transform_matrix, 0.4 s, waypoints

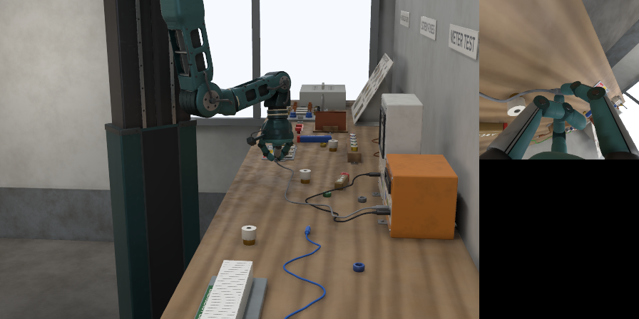R -1 345 917, -43 27 -86, -74 43 51, 20, tips 0 30 106, 10 6 149, -11 6 149. Base. Camera 1477 -752 1398, -81 53 -25, 55 83 -2
matrix: -0.509 -0.744 -0.433 -0.001 -0.861 0.433 0.267 0.345 -0.012 0.508 -0.861 0.917; gripper: 0.020; thumb: 0.000 0.030 0.106; index: 0.010 0.006 0.149; middle: -0.011 0.006 0.149
base: 0.000 0.000 0.000

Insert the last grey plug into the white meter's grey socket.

matrix: -0.842 -0.474 -0.256 0.076 -0.530 0.642 0.553 0.331 -0.098 0.602 -0.793 0.945; gripper: 0.016; thumb: 0.000 0.030 0.107; index: -0.009 -0.005 0.135; middle: 0.008 -0.005 0.135
